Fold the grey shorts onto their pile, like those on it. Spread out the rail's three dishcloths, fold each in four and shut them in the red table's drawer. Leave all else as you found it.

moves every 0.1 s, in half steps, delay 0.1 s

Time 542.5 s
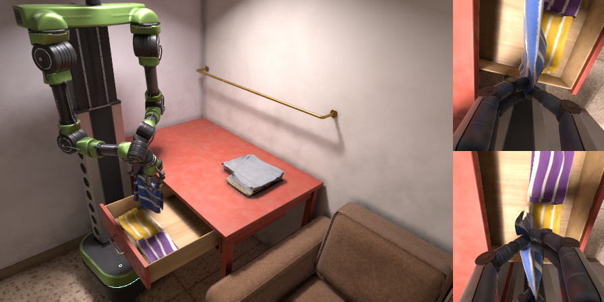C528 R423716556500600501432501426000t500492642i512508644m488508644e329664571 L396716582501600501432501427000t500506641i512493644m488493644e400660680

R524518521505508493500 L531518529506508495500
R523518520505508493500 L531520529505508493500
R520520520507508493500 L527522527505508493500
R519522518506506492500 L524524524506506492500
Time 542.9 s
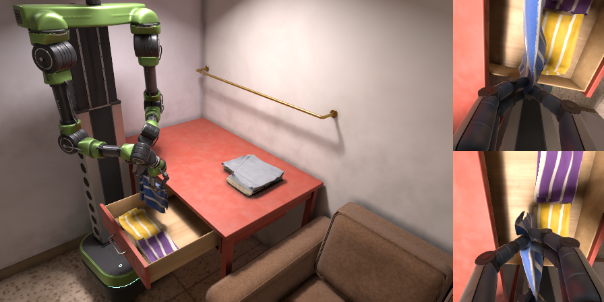C528 R427719560503600504429505430000t500492642i512508644m488508644e330664570 L401719587503600503429505430000t500506641i512493644m488493644e397659682

R517524517506506492500 L521524521506506492500
R516526515506504492500 L520526520508504491500
R515528514508504491500 L519528518509504492500
R512530511509504489500 L517530517509504489500
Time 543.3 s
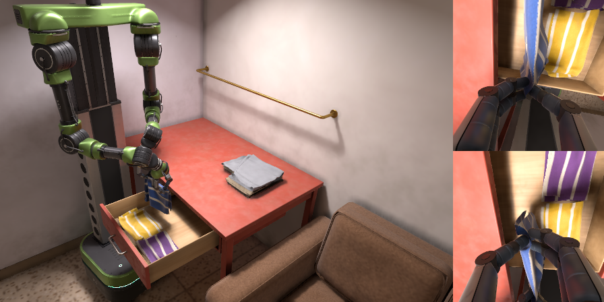C528 R431723563508599507427511433000t500492642i512508644m488508644e331664570 L406723591508599507426510433000t500506641i512493644m488493644e396659683

R511532509509504489500 L515532514509504489500
R511534509509504489500 L515534514509504489500
R511536509509504486500 L513536512509504489500
R509538510509504486500 L512538513509504489500
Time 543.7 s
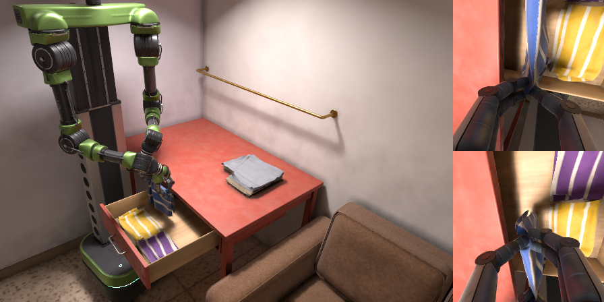C528 R433729565514598513426519435000t500492642i512508644m488508644e331664570 L409729593514598512426519436000t500506641i512493644m488493644e396659681

R511538512509502489500 L512538513509502489500
R511538512509502489500 L512538513509500489500
R512540511509500489500 L512540511508500488500
R509542510508500491500 L509542510508500491500
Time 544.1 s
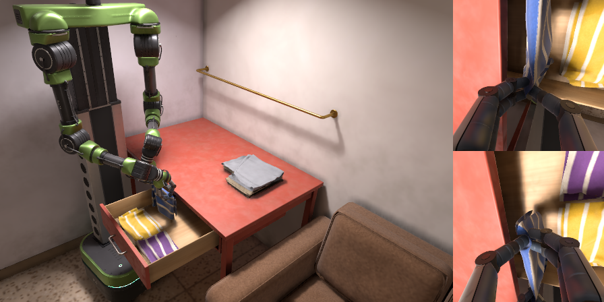C528 R436736567521596518427528438000t500492642i512508644m488508644e332664570 L412736596521596518426527438000t500506641i512493644m488493644e397660680

R500542503506500492500 L500542503506500492500
R488540492 L488540492
R474532480502500496500 L474534483
R466524474 L465524473
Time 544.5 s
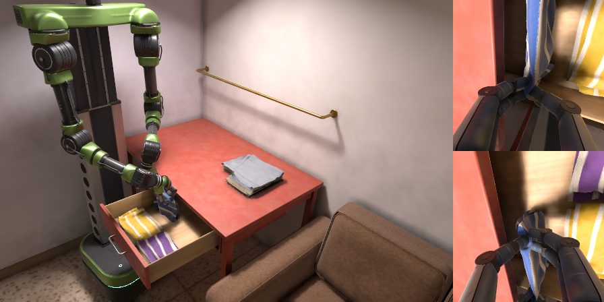C528 R436743567526594522428534439000t500492642i512508644m488508644e334664569 L413744596526594522428534439000t500506641i512493644m488493644e399661677

R458514468 L458514468
R455510465 L454508463
R454508463 L452506465500500500500
R455508465 L452508465
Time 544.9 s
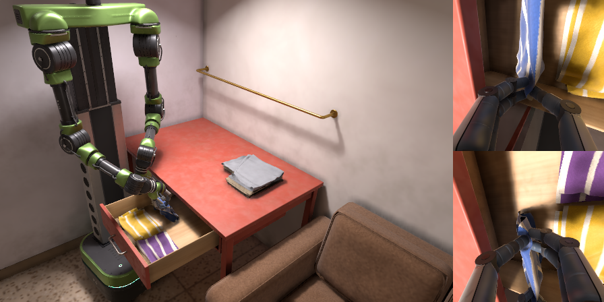C528 R429747561527594522429535439000t500492642i512508644m488508644e330664570 L405747590526594522428534439000t500506641i512493644m488493644e402662670

R457510466499500501500 L457510466
R458512468497500503500 L458512468497500503500
R461514468496500504500 L459514469496500504500
R462516470495500507500 L461516471494500505500
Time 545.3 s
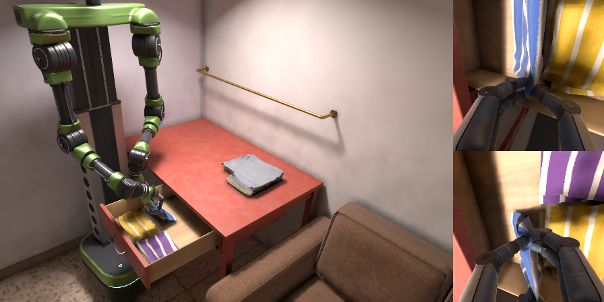C528 R422749556526594522428534439000t500492642i512508644m488508644e328664571 L398749584526594522428534439000t500506641i512493644m488493644e403663664

R463518471495500507500 L463518471495500507500
R465518472495500507500 L466518474495500507500
R467520475494500508500 L467520475494500508500
R469520477492500509500 L469520477492500509500
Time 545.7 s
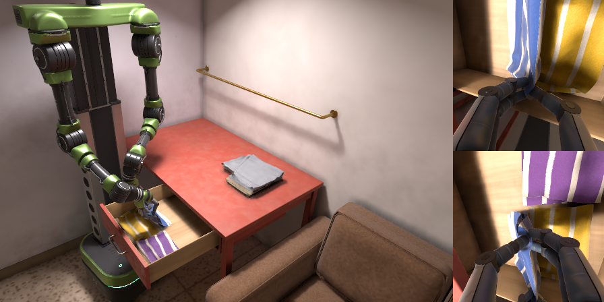C528 R416752550523595519427530438000t500492642i512508644m488508644e327664572 L392752579523595519427530438000t500506641i512493644m488493644e403663659

R472522477491500511500 L471522480491500511500
R473522479489500512500 L473520479489500512500
R474522480489500512500 L474522480488500513500
R474522480488500513500 L474522480488500513500
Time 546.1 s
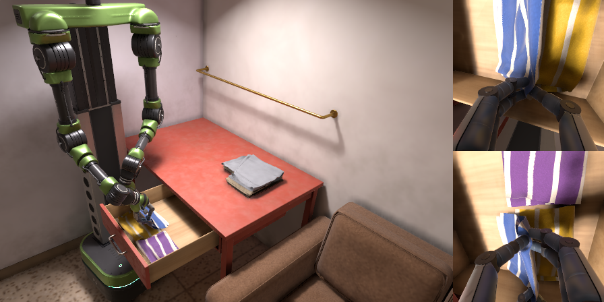C528 R410757545516598514426521437000t500492642i512508644m488508644e328664572 L386757574516598514425521437000t500506641i512493644m488493644e403664655

R476522482488500513500 L476524482488500513500
R477522483489500512500 L477522483489500512500
R481520485489500512500 L480522486489500512500
R484518488490500509500 L482518489491500511500
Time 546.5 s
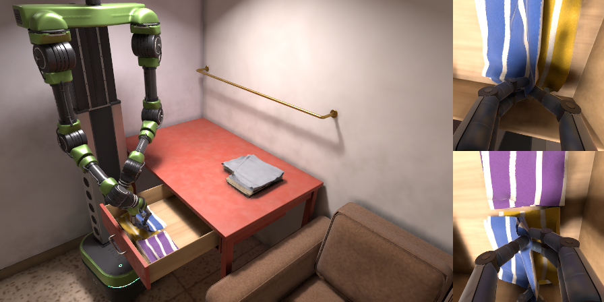C528 R405761542508599508424511436000t500492642i512508644m488508644e328664571 L382761570508599507424511436000t500506641i512493644m488493644e402664653

R489514491491500508500 L488514492492500509500
R490510495494500505500 L490510495
L495506497496500504500
L497502500
